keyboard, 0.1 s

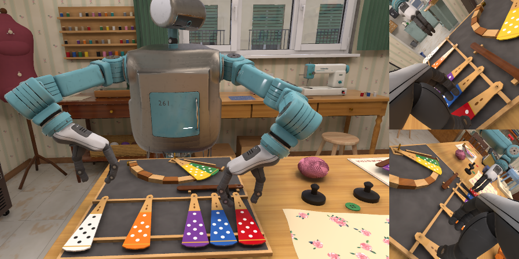R -241 283 525, 0 100 0, 100 0 4, 42, tips 15 18 125, 22 75 125, 4 75 126. L 107 329 494, 0 100 -1, 100 0 4, 41, tips 15 -19 124, 21 -75 125, 4 -75 125. Base. Camera 385, 0 30 95, 100 1 0

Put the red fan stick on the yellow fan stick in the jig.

R> s1
